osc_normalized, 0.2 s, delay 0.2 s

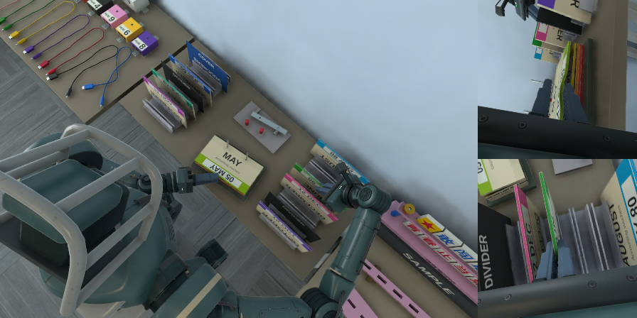R 528 -265 874, 0 50 -87, 100 0 -1, 5. L 331 4 821, 80 -60 -10, -12 2 -99, 20. Base. Camera 161 -211 1807, 26 20 -95, 69 -72 4

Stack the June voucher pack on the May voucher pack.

[-0.003, 0.005, 0.277, 0.006, -0.004, 0.000, 1.00, 0.024, -0.028, 0.100, 0.012, 0.122, 0.000, 0.64, 0.000, 0.000, 0.000]
